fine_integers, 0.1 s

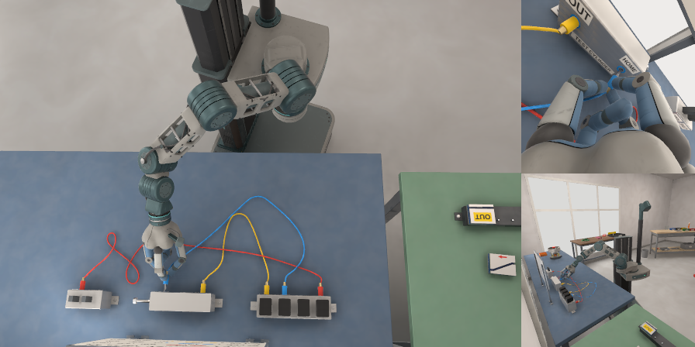R -44 -736 40, 26 -74 -62, -94 -33 0, 3, tips 0 -14 156, 22 0 158, 0 8 159, 24 0 99. Base. Camera 307 -721 1292, -15 27 -95, 94 35 -5
-4412,-73641,3984,19998,-14202,9672,317,0,-1387,15616,2216,0,15764,0,830,15872,2369,0,9863,0,0,0

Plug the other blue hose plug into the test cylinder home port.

-4472,-73737,4266,20046,-14147,9707,0,0,-566,15156,2277,0,15745,0,-532,15149,2368,0,9945,2,-1,2
